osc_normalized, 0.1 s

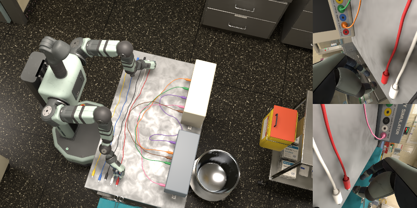R 460 -393 45, 0 -70 -72, 100 0 1, 9, tips 13 24 105, 13 55 105, 6 37 62, -8 34 55. L 457 385 49, -1 71 -70, -100 0 1, 8, tips 13 -24 104, 13 -54 105, 5 -37 62, -8 -34 56. Base. Camera 720 -692 2026, -7 37 -92, 97 25 2

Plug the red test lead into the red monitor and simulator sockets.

[-0.005, 0.002, -0.006, 0.000, 0.000, 0.000, 0.78, 0.000, 0.000, 0.000, 0.000, 0.000, 0.000, 0.000, 0.000, 0.000, 0.000, 0.000, 0.000, 0.001, -0.004, -0.012, 0.000, 0.000, 0.000, 0.79, 0.000, 0.000, 0.000, 0.000, 0.000, 0.000, 0.000, 0.000, 0.000, 0.000, 0.000, 0.000, 0.000, 0.000, 0.000]
